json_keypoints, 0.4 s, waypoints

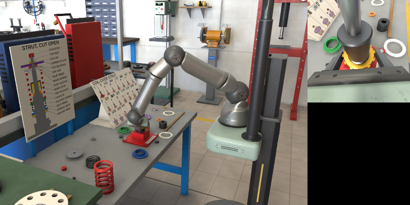R 549 97 811, 28 -76 -59, -94 -34 0, 81. Base. Camera -172 1387 1483, 41 -84 -34, -90 -44 -1
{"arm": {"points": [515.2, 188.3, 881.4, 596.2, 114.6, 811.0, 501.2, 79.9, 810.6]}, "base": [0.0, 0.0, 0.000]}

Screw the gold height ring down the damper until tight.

{"arm": {"points": [559.0, 194.4, 881.3, 595.0, 93.3, 810.8, 504.1, 102.3, 810.6]}, "base": [0.0, 0.1, 0.000]}
